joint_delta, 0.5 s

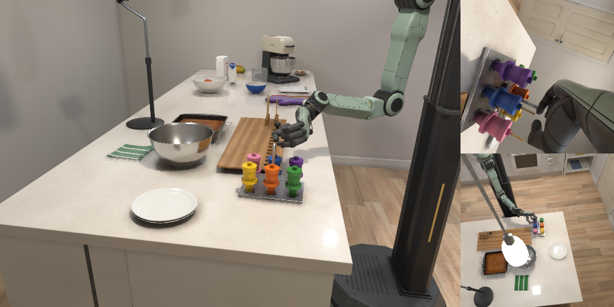R joints -32 1 101 52 -41 -132, 548 404 162, 86 40 -30, -43 90 -1, 5, tips 22 39 129, 24 74 131, 8 52 89, -14 48 80. Torso joints 823. Base. Camera 496 1556 588, 16 -91 -38, -98 -17 0

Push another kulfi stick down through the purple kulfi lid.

R633421615507431517500t500499500i500499500m500500500r500500499 B500500500
